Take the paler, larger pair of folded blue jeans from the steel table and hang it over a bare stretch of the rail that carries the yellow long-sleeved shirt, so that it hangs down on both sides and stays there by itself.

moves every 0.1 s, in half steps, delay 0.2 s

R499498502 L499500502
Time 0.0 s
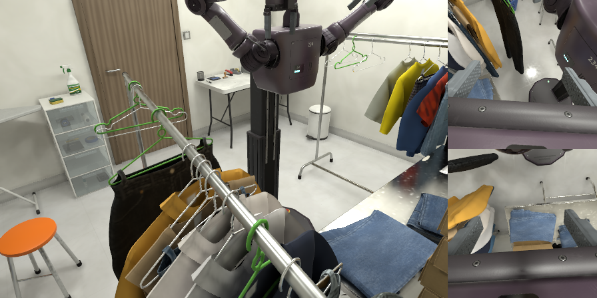C528 R549535528500600500581500558110e478502556 L618516537424564485489510599110e680512625

hold
R499498502502502499500
R499498502503504497500
R498498501503506495500
R498498501505508495500e495504489
R500498500509512494500
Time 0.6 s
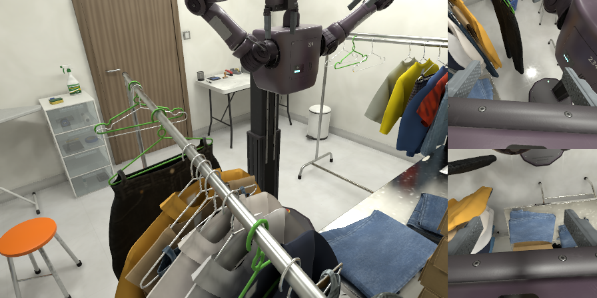C528 R550535528501600502583498556110e478502555 L619516537424564485489510599110e680512625

R499498498512514491500e493510481 L499498502
R501496496514516490500e489514476
R501496496516518489500e489514474
R500496494518522489500e487516475
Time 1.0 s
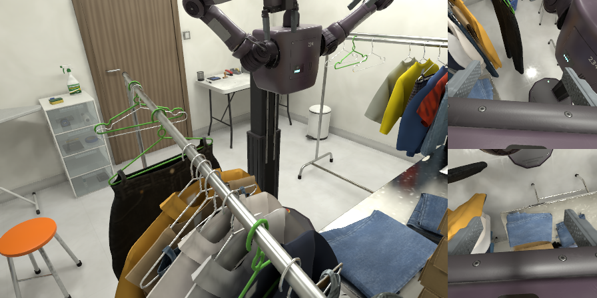C528 R550535527508599508587489548110e476504553 L619516537424564485489510599110e680512625

R500496494520524488500e486520473
R502496493524526487500e485524469
R504496491526526489500
R503496489530528490500e486528464
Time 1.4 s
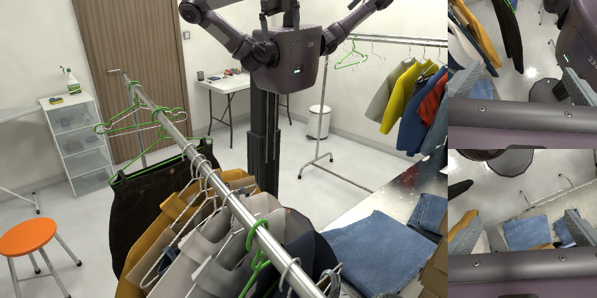C528 R550534525519596520592476530110e472508547 L618516537424564485489510599110e680512625

R505496486535530491500e485534459
R504496484537530492500e487536458
R505498482540530493500e488540458
R507498479544532494500e490544457
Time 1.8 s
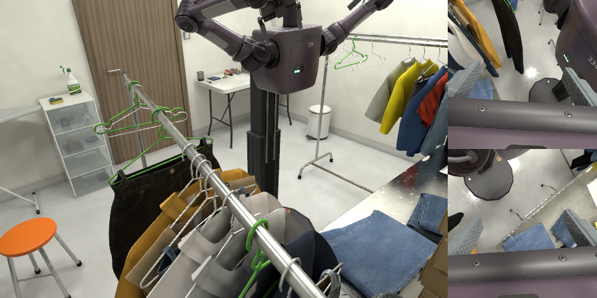C528 R551534521532587538594465502110e469515539 L618516537424564485489510599110e680512625

R511500478549532497500e492546455
R510502477552530500500e494550454
R514504474557528503500e498554453
R517506471562526506500e500558452
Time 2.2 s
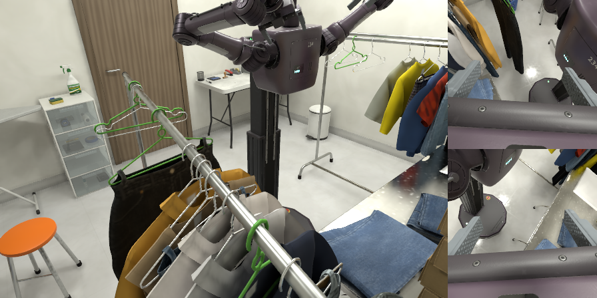C528 R553534516546569556589468467110e466525530 L618516537424564485489510599110e680512625

R519510470565524509500e504562453
R520512468566522513500e508564454
R526516466569518518500
R530522467572512522500
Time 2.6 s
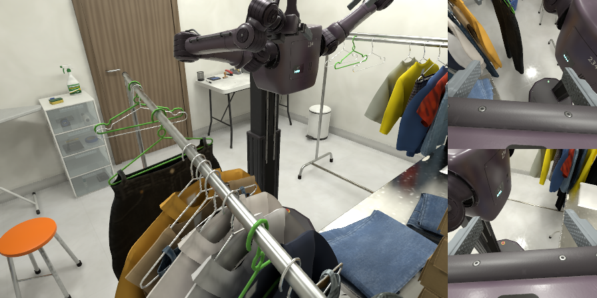C528 R557536508556540573580496441110e466539519 L618516537424564485489510599110e680512625

R535528470575508523500
R542532470578502527500
R548538472579496532500
R557542474580490534500
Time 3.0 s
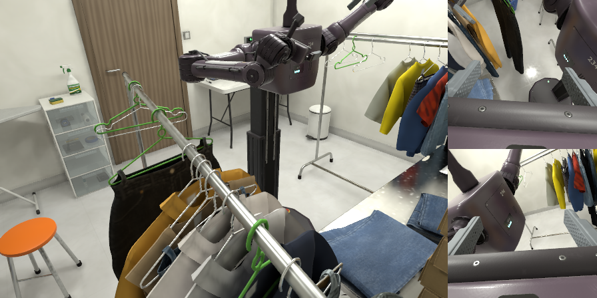C528 R564541500558505581572543446110e470554510 L618516537424564485489510599110e680512625

R563546481580484536500e549582466
R570550489577480539500e557574472
R578548496573474538500e560576477
R581542494569472533500e568582484
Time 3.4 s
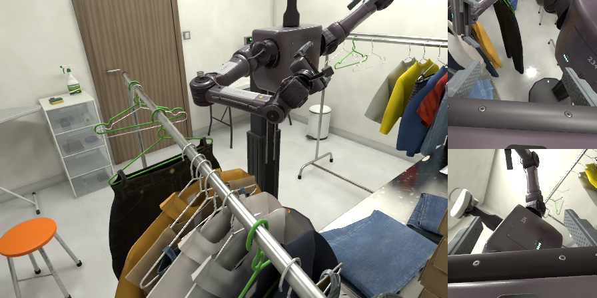C528 R577551494554470579557582492110e479573502 L618516537424564485489510599110e680511625

R582526488561474527500
R576506473552482515500
R560484446541496499500
R535462414531512485500e572566514
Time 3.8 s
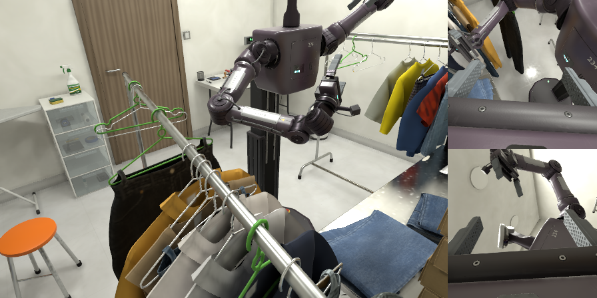C528 R595559490548444568533583545110e493590499 L618516537424564485489510599110e680512625

R503454389525526477500e565558520
R475458376524534473500e558550524
R453472372526536472500e555546527
R436492370530536471500e556544530
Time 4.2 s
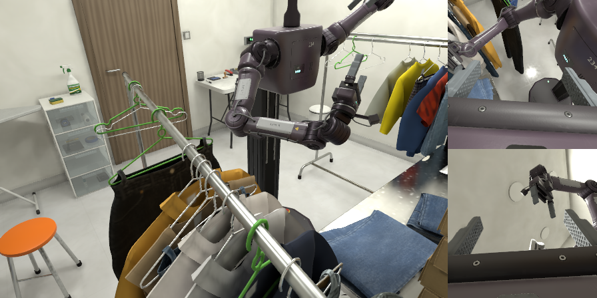C528 R601552470545425548548566558110e509604502 L619516537424564485489510599110e680512625

R423516370534536472500e555542533
R412540375538536473500e554538537
R403568381542536472500e555536541
R399598388546538471500e557532543
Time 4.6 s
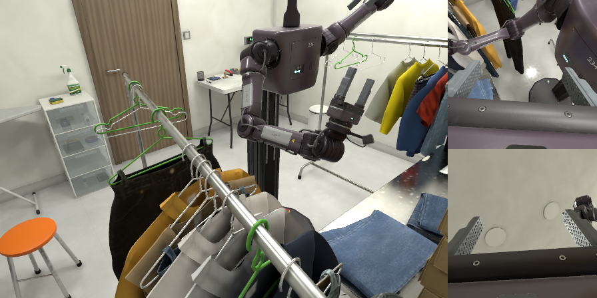C528 R587553442536408517573539555110e520614508 L618516537424564485489510599110e680512625

R402632398552540471500e564528545
R410662406560540469500e574520544
R429674422564538462500
R450656439562534452500
